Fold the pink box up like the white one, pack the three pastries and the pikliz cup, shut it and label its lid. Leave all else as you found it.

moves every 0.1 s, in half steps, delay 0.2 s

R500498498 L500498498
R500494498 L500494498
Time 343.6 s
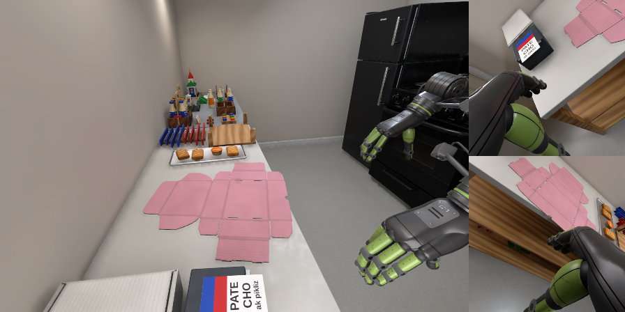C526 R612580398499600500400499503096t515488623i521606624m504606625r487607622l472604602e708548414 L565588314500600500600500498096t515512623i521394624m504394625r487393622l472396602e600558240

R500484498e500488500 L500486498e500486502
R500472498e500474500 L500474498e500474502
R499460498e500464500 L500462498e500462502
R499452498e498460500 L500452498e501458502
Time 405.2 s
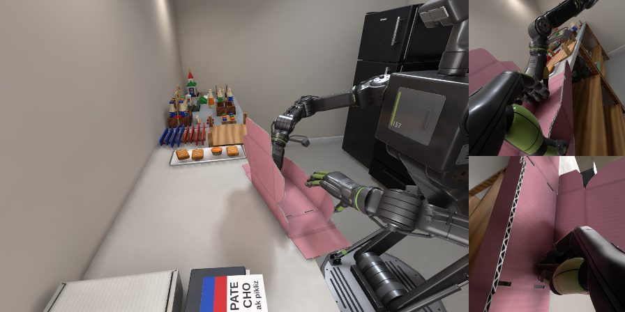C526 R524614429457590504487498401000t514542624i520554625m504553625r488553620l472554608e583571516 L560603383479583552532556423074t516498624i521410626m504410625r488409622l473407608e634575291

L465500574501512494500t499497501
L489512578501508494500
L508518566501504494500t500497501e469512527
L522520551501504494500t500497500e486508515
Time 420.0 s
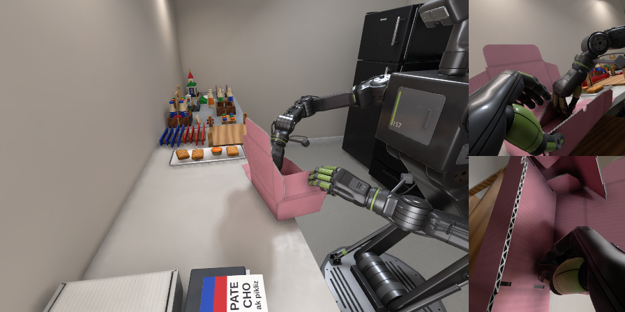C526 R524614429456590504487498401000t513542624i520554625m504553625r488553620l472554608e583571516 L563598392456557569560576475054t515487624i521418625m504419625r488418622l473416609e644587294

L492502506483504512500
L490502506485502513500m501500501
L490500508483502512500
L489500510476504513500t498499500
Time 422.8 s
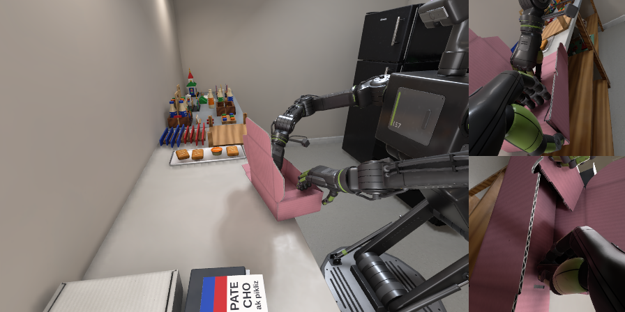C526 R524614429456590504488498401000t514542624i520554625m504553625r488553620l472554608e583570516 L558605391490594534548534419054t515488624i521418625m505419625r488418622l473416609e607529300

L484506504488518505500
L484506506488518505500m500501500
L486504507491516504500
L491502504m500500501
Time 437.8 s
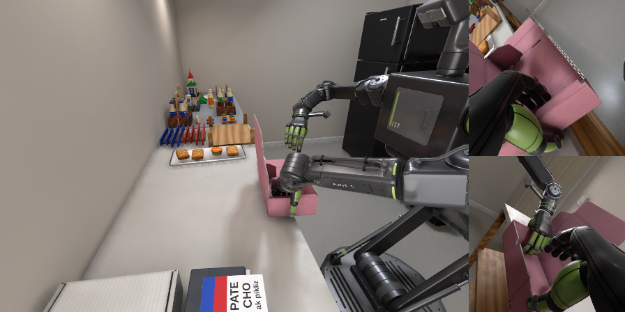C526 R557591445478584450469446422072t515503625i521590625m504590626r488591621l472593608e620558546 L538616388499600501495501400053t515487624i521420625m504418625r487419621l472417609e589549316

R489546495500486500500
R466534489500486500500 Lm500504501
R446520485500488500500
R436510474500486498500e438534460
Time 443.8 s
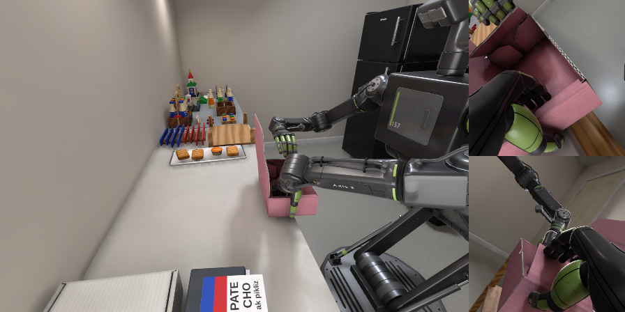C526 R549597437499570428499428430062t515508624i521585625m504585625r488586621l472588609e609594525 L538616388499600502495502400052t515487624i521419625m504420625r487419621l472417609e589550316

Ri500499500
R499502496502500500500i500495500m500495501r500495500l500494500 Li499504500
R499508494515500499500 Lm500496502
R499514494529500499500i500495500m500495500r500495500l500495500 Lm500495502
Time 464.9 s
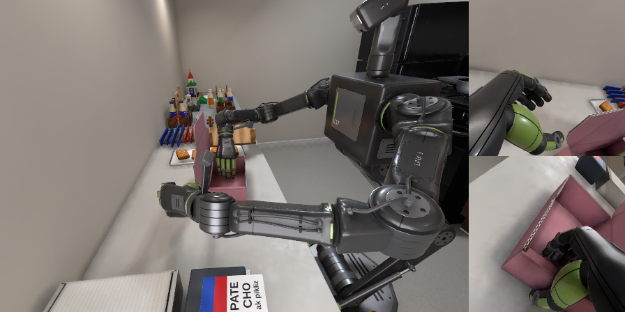C526 R492615449499600498502498400053t515512624i522581625m504580625r487581622l472583609e541579525 L461585377499540592600502500049t515485624i521421626m504421625r487421621l472420609e559566319

L519498531t500502500i500500501m500502500
Rt500502500 L534500514i500499500m500501500
L539502510t500504500e528492472
Ri499497501 L538500512
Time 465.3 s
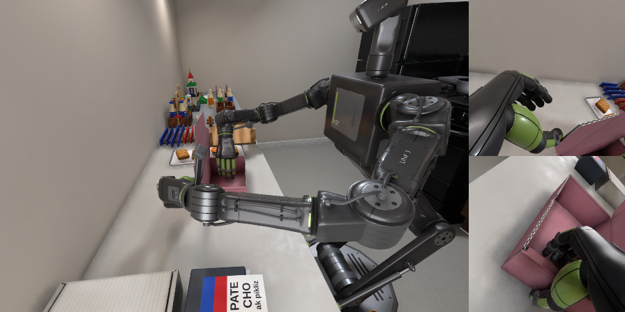C526 R492615449499600497503497400053t515512625i522581625m504580625r487581622l472583609e541579525 L460586386501540591600502498042t515480624i521424626m504423625r487422621l472420609e556566322

Rm500503502 L538498520t500503501
Rt499503500i499497501 L537500526
L532498529t501505501
Rm501504502 L525494533
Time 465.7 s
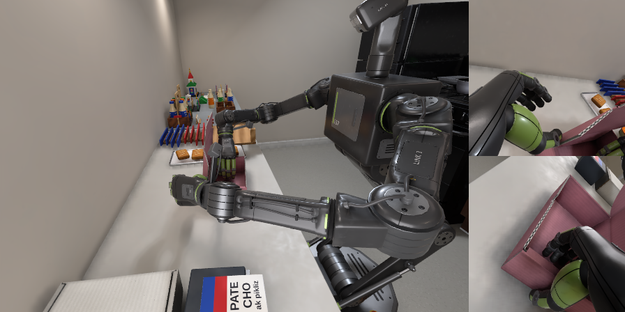C526 R492615449499600497503498400053t515512625i521580625m504579625r487581622l472583609e541579525 L467586388501541591600503498044t514481624i521423625m504423625r487422621l472420609e561564316

L520490538t502506500
L513486540t503506500
L509484537
Rt500503499 L506486534
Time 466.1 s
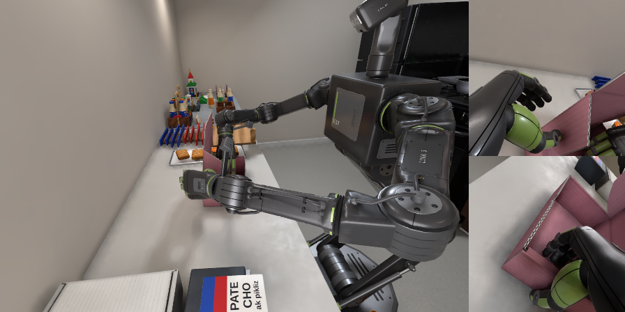C526 R492615449499600497503497400052t515513625i521581625m504580625r487581622l472583609e541579525 L473585394501541591600503498045t513482624i521423625m504423625r487422621l472420609e563563314

L501486531t503502501
L499488529
L500492518t502499500
Ri499496500m501504501
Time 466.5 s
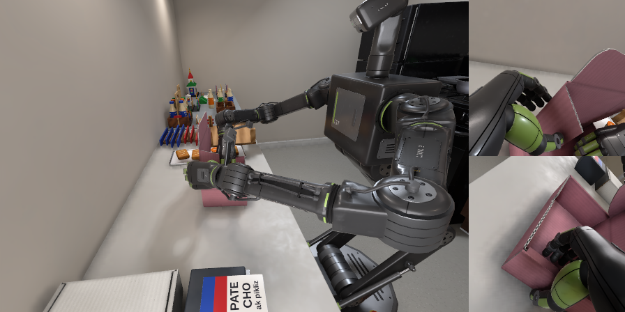C526 R492615449499600497503497400052t515513624i521581625m504580625r487581622l472583609e541579525 L474582401501540591600503498050t515487624i521423625m504423625r487422621l472420609e561559316

Lt502498500
Lt501498500
Rm501504502 Lt501498500
Rm501503502 Lt501498500
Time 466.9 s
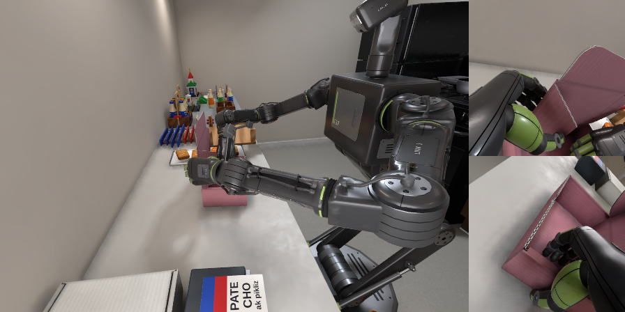C526 R492615449499600497503497400053t515513624i521581625m504581625r487581622l472583609e541579525 L474581403501540591600503498049t516486625i521423625m504423625r487422621l472420609e560558316

Rt501503501i499495501 L498500501t501498500
Lt501497500
Rm501502502 L498500501
R504534507 Lt500498500
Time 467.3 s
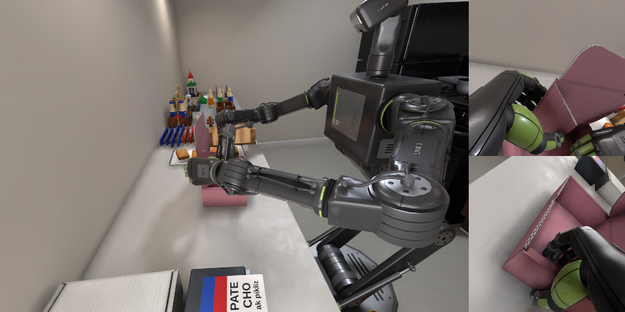C526 R492615449499600497503497400053t515513624i521581626m504581625r487581622l472583609e541579525 L474581403501540591600503498047t516485625i521423625m504423625r487422621l472420609e560558316

Ri500495500
Rm500502501
R504530509 L498500508t499494500i500505500m500505500r500505500l500507500
R504524509t501504499 L498500516499500498500t499495500
R504520507 L499500520t499495500i501500500m500506500r500505500l500506500
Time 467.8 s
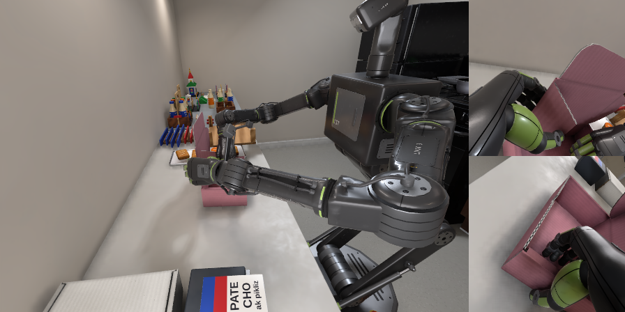C526 R492615449499600497503497400053t515513625i521580626m505581626r487581622l472583609e541579525 L474581403501540591600503498046t516484625i521423625m504423625r487422621l472420609e560558316

R504520507i500495499m500501501 L498500518t500496499i500501499m500501499r500505500
L499500514t501490498i500504499m500501499e490490508
L500498510t501489498i500506499m500501499
L498498510t500492499i500504500r500501500
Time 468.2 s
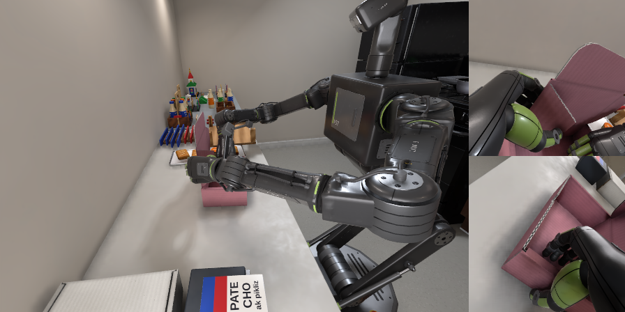C526 R492615449500600498503498400053t515513624i521581626m504582625r487581622l472583609e540579525 L473582406501541591600501498039t515480625i521425625m504428625r487428621l472428609e558557317

Rm499500501 L495498511t501492499i500505500m500503500r500502500l501503500
L493498511t501492499i500506500m500504500r500503499
Ri500497500 L493498511t501492498i500507499m500505500r500502500l500504500
Rt500503500m500499501 L496498509t501490497i500508498m500505499l500504500
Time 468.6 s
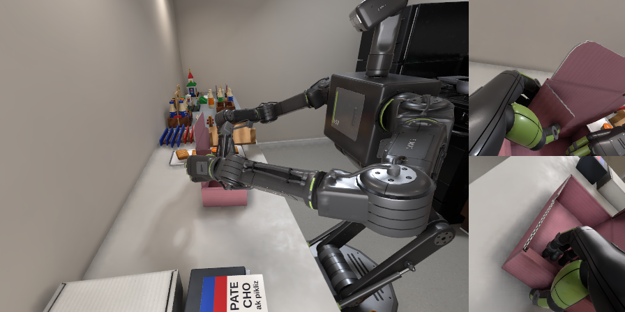C526 R492615449499600499503499400052t515513624i521579625m504582625r487581622l472583609e540579525 L473582408501541591600501498028t515472623i521430625m504429625r487430622l472429609e556555319

L496498509t501490497i499508498m500504499r500501500l500504500
L494498507t501491498m500503500r500502500
L495498505t500498500i500503500r500501500l500502500
Rm499498501 L496498501t500504502i500500501m500500501l500502500
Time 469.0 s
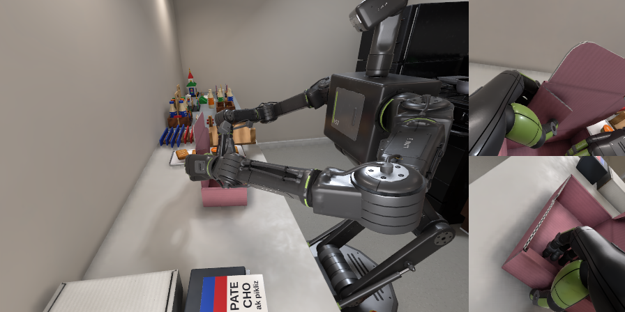C526 R492615449499600499503499400052t515513624i521580625m504582625r487581622l472583609e540579525 L471582409501541591600501498015t516465622i521436624m504435624r487432621l472434609e555555320

Lt500503501i500500501m500501500l500502500
Ri500498501m499498502 Lt500499500l500502500
Lm500502500l500502500
Rm500497501 Lt500496499
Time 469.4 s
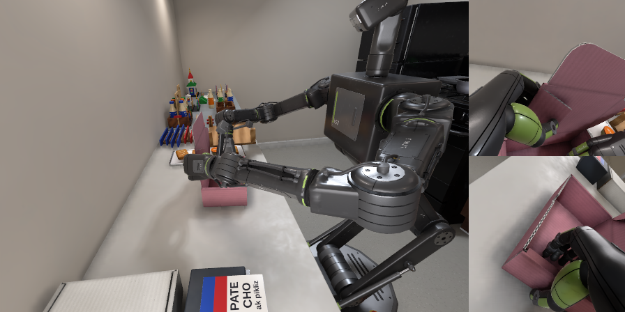C526 R492615449499600499503499400052t515513624i521579625m504582625r487581622l472583609e540579525 L470581409501541591600501498015t515467623i520438625m504436625r487433621l472437609e554555321

Li500502499
Ri501499500 Ll500501500
hold
Lt500498500
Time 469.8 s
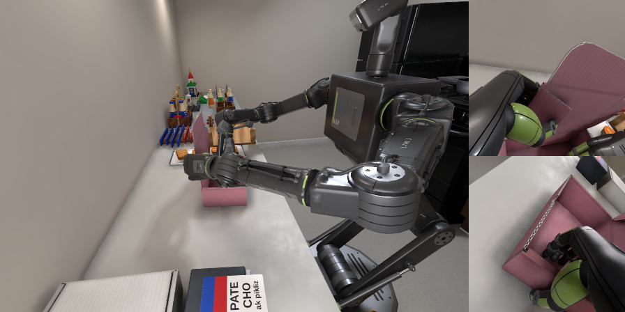C526 R492615449499600499503499400052t515513624i520579626m504581626r487581622l472583609e540579525 L470581409501541591600501498013t515465623i520438625m504438625r487433621l472439609e554556321

hold
Ri501500500m499496501
L501498502m500501500
Lt500497499i500502500
hold
Lt501496499i500503500r500501500
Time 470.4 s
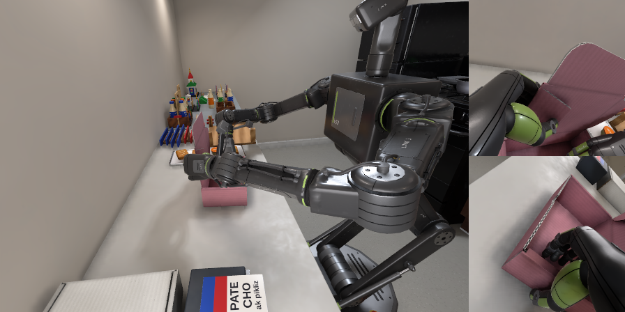C526 R492615449499600499503499400052t515513624i521579625m504581625r487581622l472583609e540579525 L470581409501541591600501498012t515465623i520438624m504438625r487433621l472440609e554555321

Rm500496500 Lt501495499i500504499m500502499
Ri500501500 Lt501494498i500504499
Rm500495500 Lt500499500i500501500m501500500
L502498499m500499500
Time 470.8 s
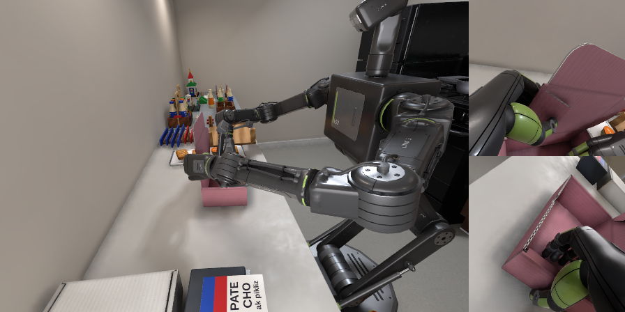C526 R492615449499600499503499400052t515513624i521579625m504581625r487581622l472583609e540579525 L470581409501541591600501498009t516463623i520440624m504439624r487434621l472440609e554555321

L506498493t500502500i500499500r500499500l500499500
L506498485t500503500i500497500m499497500r500497500l500497500
L506498477t500504500i500495500m500495500r500494500l500495500
Ri500501500m500494500 L504498468t500510500i500490500m500490500r500493500l500490500
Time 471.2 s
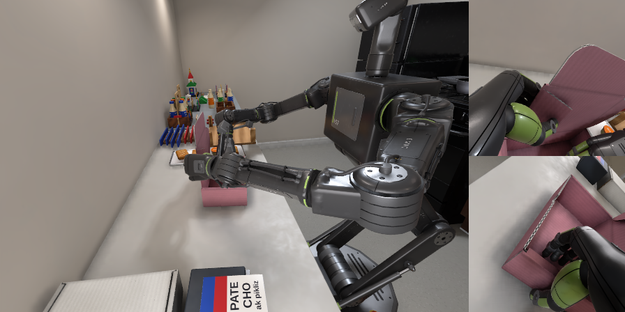C526 R492615449499600499503499400052t515513624i521580625m504582625r487581622l472583609e540579525 L471581409501541591600501498013t515466623i521438625m504438625r487434621l472439609e555555320

Rt500503501 L504498460t500512501i500490500r500496500l500489500
Rm500494501 L502500449t500511500i500495500
Ri500502501 L502500443t500505501m500499501
Rm500493501 L503498439t500500501
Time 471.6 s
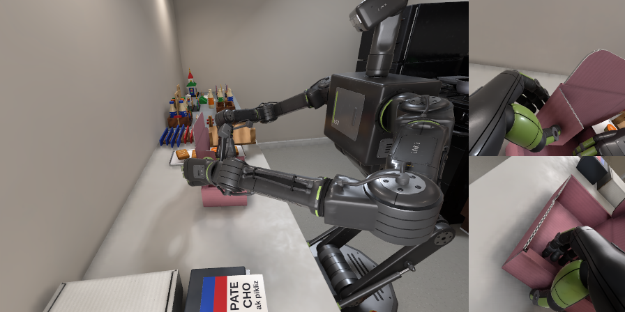C526 R492615449499600499503499400052t515513625i521580625m504581625r487581622l472583609e540579525 L472581400501541591600501498035t515478624i521427625m504428625r487427621l472428609e559558317

Rt501503499 L503498439t500498500e523506483
L501498461t500498500
Rm500493500 L499498487
R504520509i500503500 L500498500
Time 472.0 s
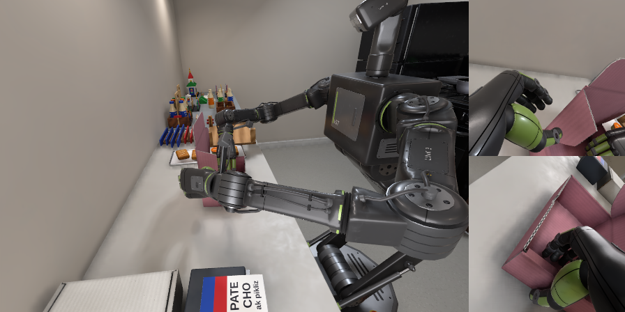C526 R492615449499600499503499400052t515513625i521579626m504581626r487581622l472583609e540579525 L472582387501541591600501498037t515479624i521427625m504428625r487427621l472426609e565560313

Rt500504500
R504518509507502498500t500501500i500507500m500497500r500503500l500503500 L500498502
R504490509507510498500t500492500i500515500m500506501r500510500l501507499 L475502500
R504454509507518498500t500489500i500516499m500508501 L443506496
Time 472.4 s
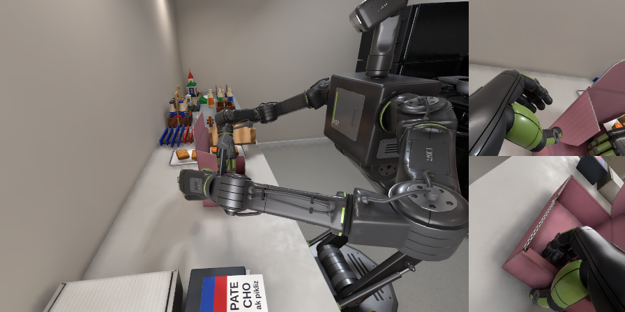C526 R492615449499600499503499400051t515514625i521580625m504580625r487581622l472583609e540579525 L472581386501541591600501498036t515479625i521427625m504428626r487427621l472426609e565560313

R503416511502520492500t500491500i500507499m500509500 L423508493
R510400517498518481500i500498500e487454511 L419508492
R514418520498516481500m500503499 L435512503498502501500
R512448519499516487500 L459520517494506501500
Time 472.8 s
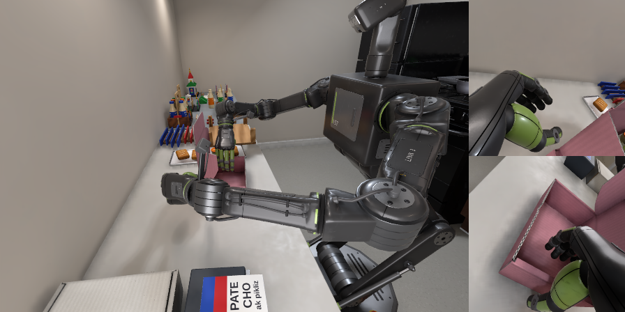C526 R493603451505600500491501400072t515504625i521594625m504588626r487590622l473590608e540575527 L459583385502541591600501498036t515479625i521427625m504428626r487427621l472426609e558563319

R508472518499518496500i500498500 L481532536487512501500
R504486517502518500500i500499500 L495546554483516502500e464500553
R505492522505524503500 L504556569481520502500
R504490526504532507500 L508558574481520502500
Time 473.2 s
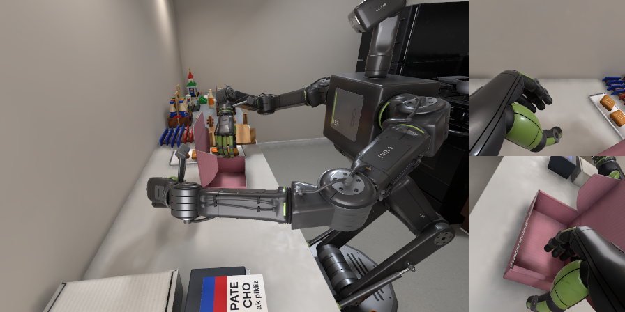C526 R495593455512599498478501402072t515503625i521590625m504590625r487590622l473590608e540569531 L451590390508546588600501490036t515479625i521427625m504428626r487427621l472426609e547565332

R505490528504536509500 L515554580487518501500
R505490530506536508500 L521546583494516501500
R504490526505532505500 L525536580500518500500
R503490519503526505500 L528526571504520499500
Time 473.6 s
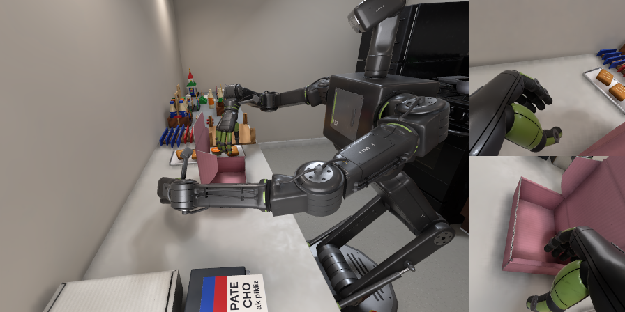C526 R495591461507600500455503411072t515503625i521590625m504590625r487590622l473590608e545567537 L453603406520556581597499476036t515479625i521427625m504428626r487427621l472426609e540567344

R500494516503520505500 L526516554507520498500
R494496517503518505500 L521506538507520498500
R473500526505522505500 L514502520504514499500
R451506539505526505500
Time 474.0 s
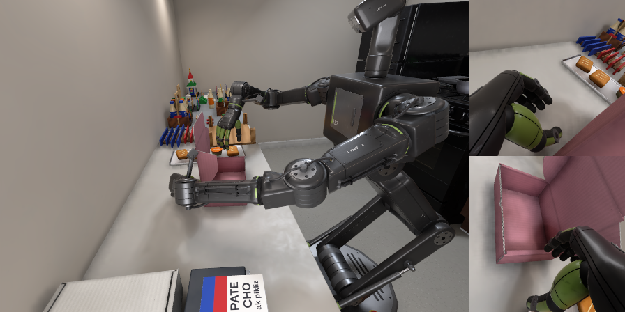C526 R495590466503600501439503421072t515503625i521590625m504590625r487590622l473590608e548566542 L458608420533553578592499462036t515479625i521427625m504428626r487427621l472426609e537571355

R431512545505526505500 L504498499
R419516546503522503500
R410516546503518503500
R408516545503516505500
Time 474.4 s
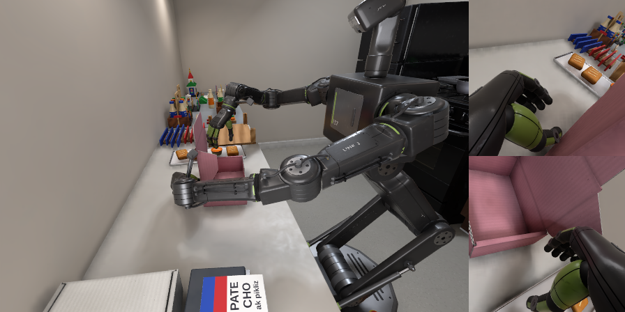C526 R482592475501600504425503433072t515503625i521590625m504590625r487590622l473590608e549565542 L460609422537552577591500457036t515479625i521427625m504428626r487427621l472426609e536571361

R408518545503516505500e472498470
R408518545505516505500e469496466
R408516545505516505500e466492461
R410516546505516505500
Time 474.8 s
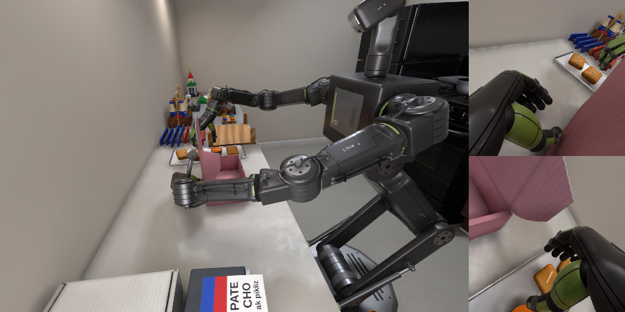C526 R462597486500600506417503444072t515503625i521590625m504590625r487590622l473590608e544566537 L459609422537552577591499458036t515479625i521427625m504428626r487427621l472426609e536571360

R408514545502518507500
R409516543502518507500
R421512538505514505500
R437508530503510505500
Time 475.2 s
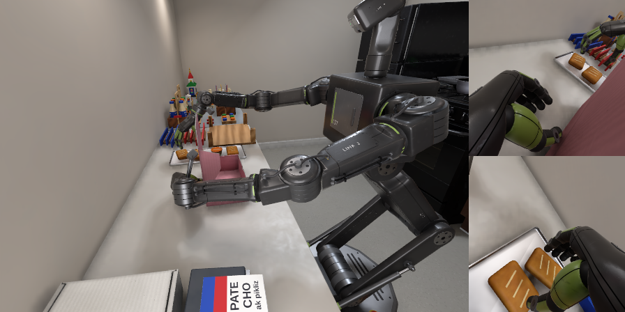C526 R441601496498600508411502455072t515503625i521590625m504590625r487590622l473590608e536564527 L459609422537552577591499458036t515479625i521427625m504428626r487427621l472426609e536571360

R463502518503506505500 L505496497
hold
R502496499
hold
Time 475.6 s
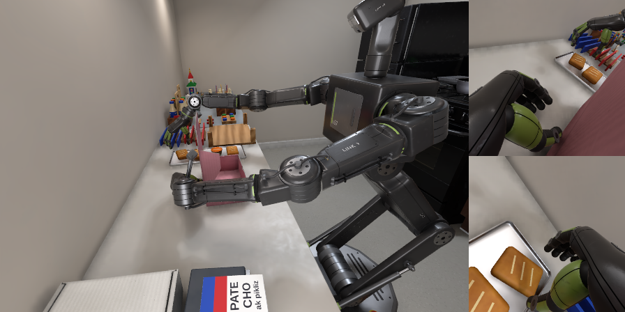C526 R430603502497599510408501461072t515503625i521590625m504590625r487590622l473590608e528559514 L459609422537552577591499458036t515479625i521427625m504428626r487427621l472426609e536571360

hold
hold
hold
R505496497 L507496496
hold
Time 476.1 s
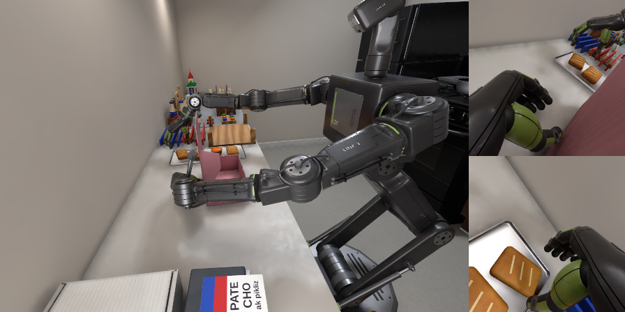C526 R430603502496599510408500461072t515503625i521590625m504590625r487590622l473590608e528559514 L459609422537552577591499458036t515479625i521427625m504428626r487427621l472426609e536571360

hold
hold
R511518499498500500500
R515538498496500499500
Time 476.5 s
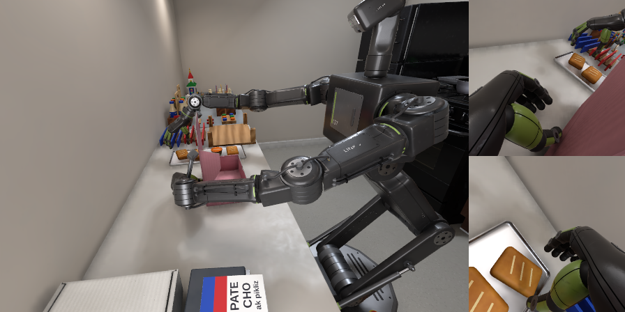C526 R430603502496599510408500461072t515503625i521590625m504590625r487590622l473590608e528560514 L460609422536552577591499458036t515478624i521427625m504428626r487427621l472426609e537572359

R513542497
R507534496
R505518497 L504496499
hold
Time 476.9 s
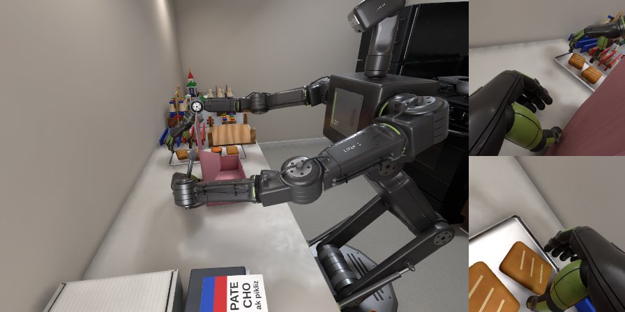C526 R431610502497600509408500461072t515503625i521590625m504590625r487590622l473590608e530564515 L460609422537552577591499458036t515478624i521427625m504428626r487427621l472426609e537572359

R502496499500500500500
hold
hold
hold
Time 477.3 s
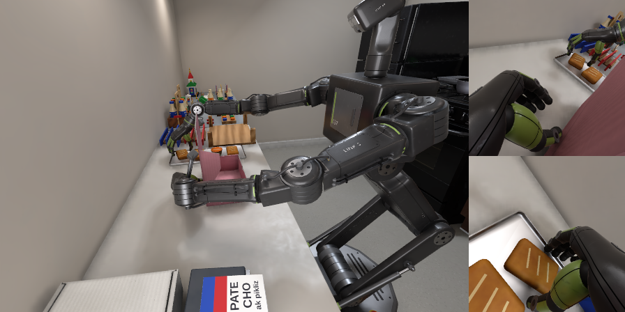C526 R432613502497600509408500461072t515503625i521590625m504590625r487590622l473590608e530565515 L460608422537552577591499458036t515478624i521427625m504428626r487427621l472426609e537572359

hold
R504494499
hold
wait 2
Rt500511500i500488500m500488500r500488500l499487501
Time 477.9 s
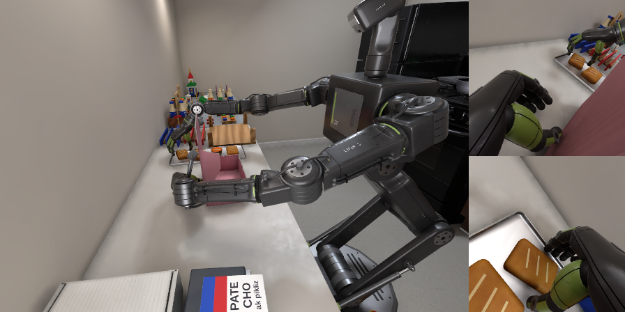C526 R432612502497600509408500461072t515503625i521590625m504590625r487590622l473590608e530565515 L460608422537552577591499458036t515478624i521427625m504428626r487427621l472426609e537572359

hold
Rt500510500i500488500m500488500r500488500l500495500
Rt500503500i500499500m500495500r500495500l500498500
Rt500501500m500501500r500496500
Rt500505500i500499500m500501500r500499500
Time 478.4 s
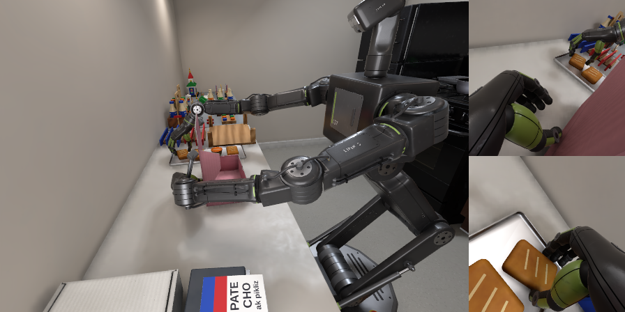C526 R432612502497600509408500461053t515511625i521580625m504579625r487578622l473578609e530565515 L460608422537552577591499458036t515478624i521427625m504428626r487427621l472426609e537572359

Ri500497500
Rt500506499i500496499m500497499r500499500l500498500
Rl500497500
Ri500496500
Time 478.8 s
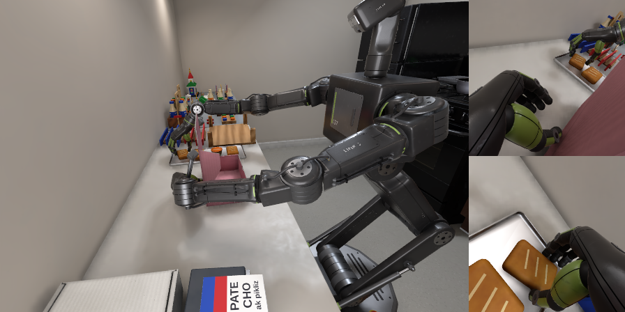C526 R432612502497600509408500461051t516512625i521579625m504578625r487577622l473576609e530565515 L460608422537552577591499458036t515478624i521427625m504428626r487427621l472426609e537572359

Rt500506500r500498500
R505480497
R505452497
R514438495500502500500
R527444490498504500500
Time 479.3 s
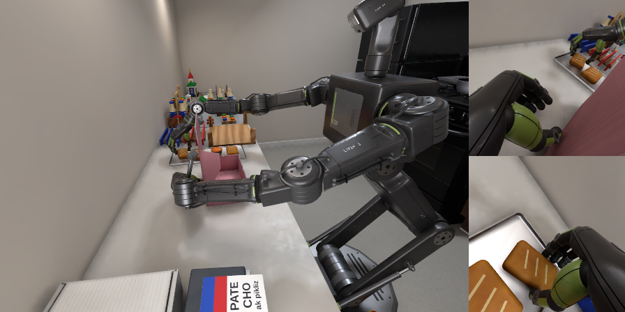C526 R432610502497600509408500461049t516513625i521578626m504577625r487576622l473574609e530564515 L460608422537552577591499458036t515478624i521427625m504428626r487427621l472426609e537572359

R549460483498506500500e526500552
R572472477498510500500t499506499i500495499m500497500r500498499l500498500
R590480471498512500500
R596482468496512499500
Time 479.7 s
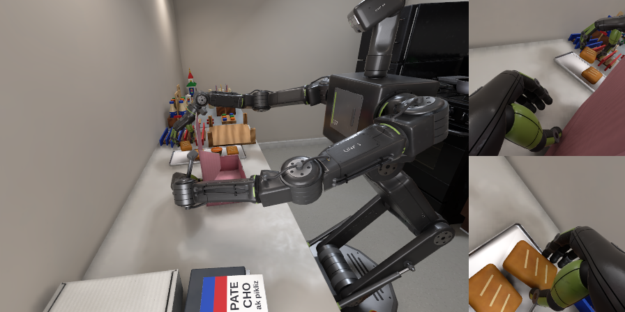C526 R439600499497600508407500464048t516514625i521578626m504577625r487576622l473574609e533562523 L460608422537552577591499458036t515478624i521427625m504428626r487427621l472426609e537572359

R597482466497512497500
R597482466497514497500
R595480466496514499500
R595480466496512499500
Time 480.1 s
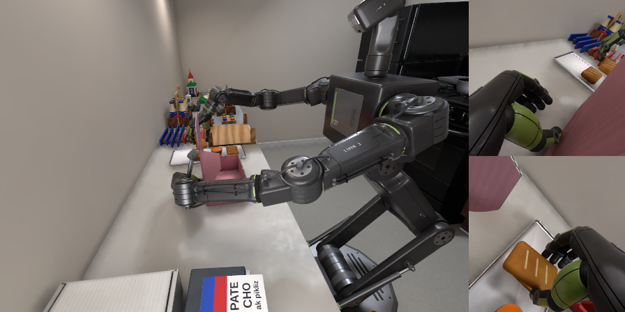C526 R459596493498600506404499473047t515514624i521576625m504576625r487575621l473573609e543565537 L460608422537552577591499458036t515478624i521427625m504428626r487427621l472426609e537572359

R597480466497512497500e526490527
R596480468497512497500
R590480462497512497500
R581482454499512498500
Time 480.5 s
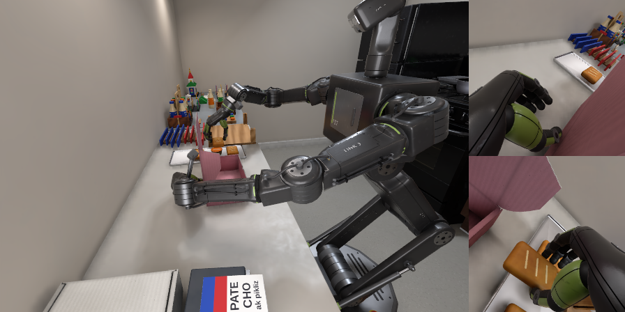C526 R480592486498600504401499483046t515514624i521576625m504576625r487575621l473573609e551564545 L460608422537552577591499458036t515478624i521427625m504428626r487427621l472426609e537572359

R565486444499512498500
R542490428498510500500
R519496414498508500500t501505500
R501500403
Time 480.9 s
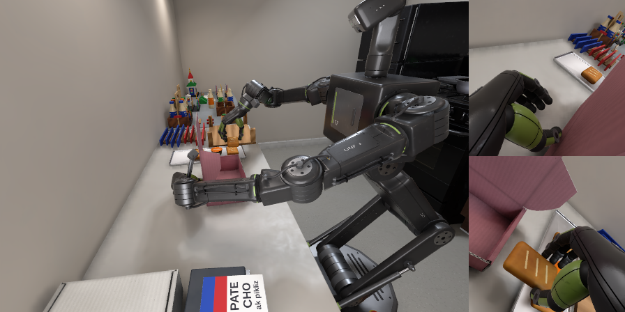C526 R496589476499600503400500492046t515514624i521576625m504576625r487575621l473573609e550564544 L460608422537552577591499458036t515478624i521427625m504428626r487427621l472426609e536571359

R490502399500504498500
R488502398498506500500e441504407
R490504399e451500407
R490502401500504502500
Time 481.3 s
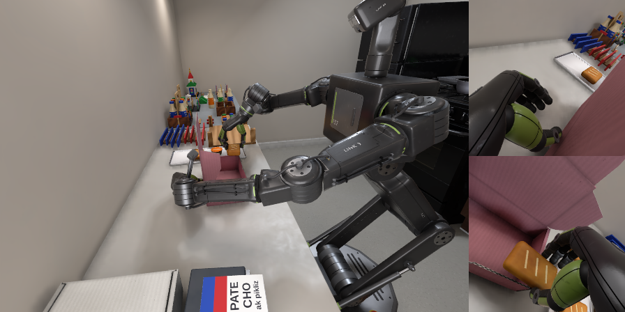C526 R495590455500600502400501496046t516514624i521576625m504575625r487574621l473573609e537567527 L460608422537552577591499458036t515478624i521427625m504428626r487427621l472426609e536571359

R490502401500506502500
R490504401498506500500
R490504409498504500500
R492502426e484478438
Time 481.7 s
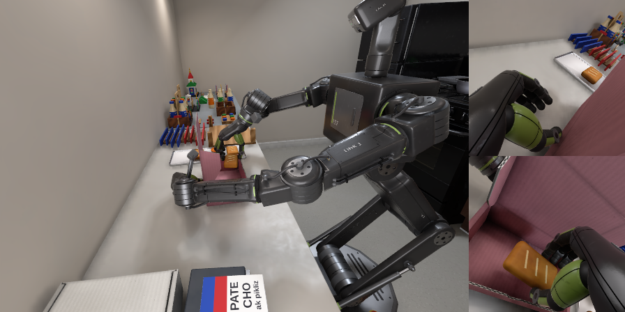C526 R493591433500600501400500500046t516514624i521576625m504575625r487574621l473573609e528567506 L460608422537552577591499458036t515478624i521427625m504428626r487427621l472426609e537571359

R495500453500502502500e488468464
R500498484e495482488
R502498499
hold
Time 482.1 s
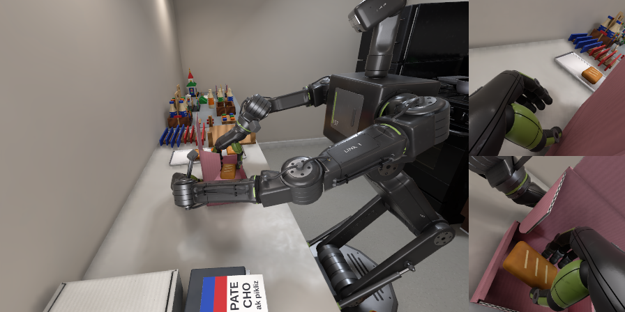C526 R491592419500600501400500503046t516514624i521576625m504575625r487574621l473573609e524564492 L460608421536552578591499458036t515478624i521427625m504428626r487427621l472426609e537571359

hold
hold
hold
R501498504
hold
